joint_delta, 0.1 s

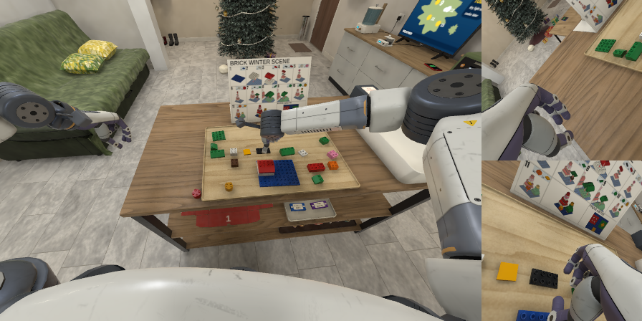R joints 100 19 -119 95 57 -65 100, 608 -57 872, 0 -1 -100, 99 -17 0, 23, tips 16 20 106, 16 73 108, 6 43 75, -10 40 66, -21 39 60. L joints 62 95 -59 116 84 -56 15, 469 429 991, 0 0 -100, -99 17 0, 16, tips 15 -31 124, 24 -62 126, 6 -62 125, -10 -40 66, -22 -39 60. Torso joints 659. Base. Head 5 51. Camera 125 6 1365, 62 6 -78, 9 -100 0

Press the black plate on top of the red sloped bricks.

R491521485470491622369496t501504499i501495499m500500499r500500500l500500499 L500500500500500500500499t500500500i500500500m500499501r500500500l500499500 B500500500
